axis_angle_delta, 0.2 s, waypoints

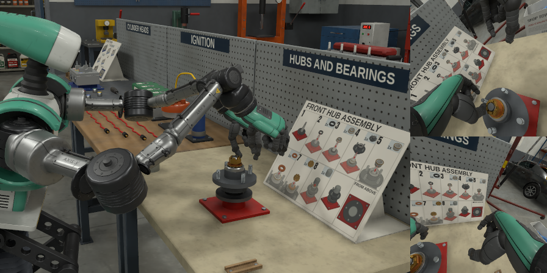R 642 -234 221, 12 32 -94, 93 -36 -1, 32, tips 15 14 124, 15 79 126, 7 43 74, -10 41 66, -21 39 59. L 635 -74 157, 2 1 -100, -90 44 -1, 13, tips 18 -32 122, 14 -76 126, 6 -43 74, -10 -40 66, -21 -39 59. Base. Camera 260 -1251 572, 21 94 -28, 98 -21 1

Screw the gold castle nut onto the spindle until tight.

right position: -0.1 -0.1 0.0; rotation: 0.55 -0.83 0.07 0.1; gripper: 3.2; thumb: 0.0 -0.1 0.0; index: 0.0 0.0 0.0; middle: 0.0 0.0 -0.1; ring: 0.0 0.0 0.0; little: 0.0 0.0 0.0
left position: 0.9 -1.2 -0.5; rotation: 0.41 0.89 -0.22 0.3; gripper: 4.7; thumb: 1.5 3.6 0.0; index: 0.0 0.0 0.0; middle: 0.0 0.0 0.1; ring: 0.0 0.0 0.0; little: -0.1 0.0 0.0
base: 0.0 0.0 0.1
